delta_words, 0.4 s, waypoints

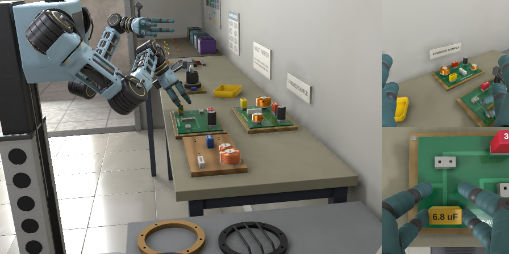R -46 419 1564, 51 86 5, 10 0 -99, 27, tips 19 -22 131, 19 21 131, -19 25 132, -19 -25 132. L -119 171 1786, 88 7 -47, -47 1 -88, 112, tips 19 66 131, 19 -66 131, -19 -66 131, -19 66 131. Base. Camera 483, -1 31 95, 100 5 0

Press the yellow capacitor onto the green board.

R right 1 down 14 tipaway 0 open 1t500500500i500500501m500461481r500539481 L right 0 B500500500
